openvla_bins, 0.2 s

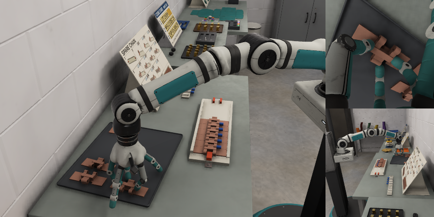R -100 226 977, 0 89 45, -78 -28 56, 41, tips 0 -28 147, 102 -33 137, 17 24 147, -16 23 146, -102 -33 138. Base. Camera 703, -2 -87 -50

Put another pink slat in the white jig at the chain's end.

128 122 125 128 128 128 43 128 128 128 128 128 128 128 128 128 128 128 128 128 128 128 128 128 128
